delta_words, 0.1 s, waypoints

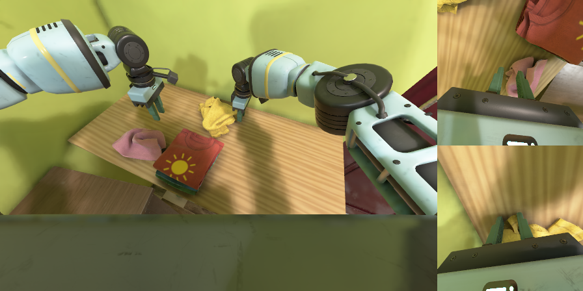R 101 470 478, 6 100 2, -40 4 -91, 29. L -212 363 383, 0 100 0, -20 0 -98, 28. Base. Head 0 56. Camera 485, 0 83 56, 100 0 0

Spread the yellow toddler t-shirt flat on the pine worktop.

R right 10 down 2 near 7 tipaway 0 L right 1 B500500499 E500498
